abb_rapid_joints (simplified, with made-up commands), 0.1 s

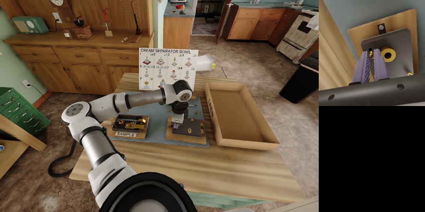R joints -36 87 86 128 90 95 -157, 579 -175 95, 0 -1 -100, 91 -41 1, 10. Torso joints 641. Base. Camera 248 -16 613, 67 -14 -73, -21 -98 0
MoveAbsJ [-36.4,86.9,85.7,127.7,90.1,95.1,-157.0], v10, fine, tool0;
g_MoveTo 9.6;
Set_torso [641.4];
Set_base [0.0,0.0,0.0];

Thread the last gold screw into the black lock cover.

MoveAbsJ [-36.9,86.4,87.0,128.6,91.5,94.5,-159.8], v100, fine, tool0;
g_MoveTo 0.4;
Set_base [0.1,0.0,0.0];
